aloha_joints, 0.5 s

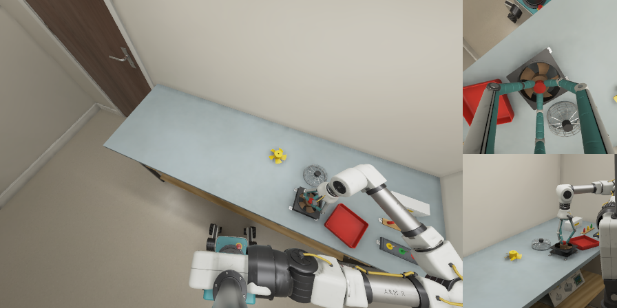R joints 42 101 -33 127 -80 88 -156, 326 -376 79, 0 1 -100, 99 12 0, 21, tips 0 -18 198, 16 7 199, -13 8 199. Torso joints 280. Base. Camera 120 -6 935, 45 4 -89, 8 -100 -1
[0.738, 1.765, -0.574, 2.221, -1.403, 1.536, -2.722, 0.12, 0.000, -0.018, 0.198, 0.016, 0.007, 0.199, -0.013, 0.008, 0.199, 0.280, 0.000, 0.000, 0.000]

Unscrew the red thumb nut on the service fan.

[0.743, 1.758, -0.574, 2.219, -1.403, 1.544, -2.895, 0.04, 0.000, -0.007, 0.194, -0.006, 0.000, 0.191, 0.009, -0.001, 0.190, 0.280, 0.000, 0.000, 0.000]
